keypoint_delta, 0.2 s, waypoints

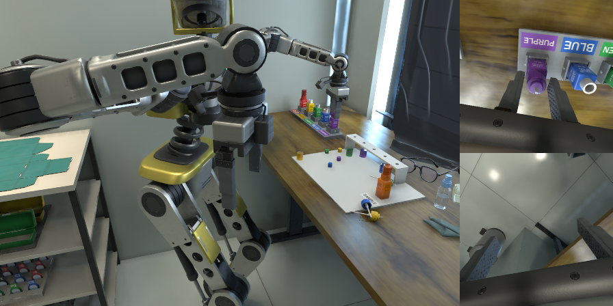R 12 282 471, 0 100 0, 38 0 92, 110. L 413 474 1305, 0 100 0, -13 0 99, 34. Base. Camera 569, -2 44 90, 100 3 0

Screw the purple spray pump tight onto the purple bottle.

R500500500 L500500501497500498502499499 B500500500
